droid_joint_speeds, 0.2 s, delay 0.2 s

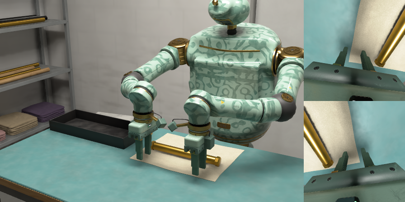R joints 86 15 -67 67 109 -123 0, 617 -105 30, 1 0 -100, 100 0 1, 40. L joints 85 13 -64 65 109 -128 1, 617 102 30, -1 2 -100, -100 0 1, 40. Torso joints 225. Camera 1604 558 604, -80 -51 -31, -53 85 -2

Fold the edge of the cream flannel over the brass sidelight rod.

[-0.09, -0.05, 0.00, -0.04, -0.14, 0.11, -0.06, 0.64, -0.09, -0.03, 0.02, -0.06, -0.16, 0.12, -0.12, 0.64, 0.000]
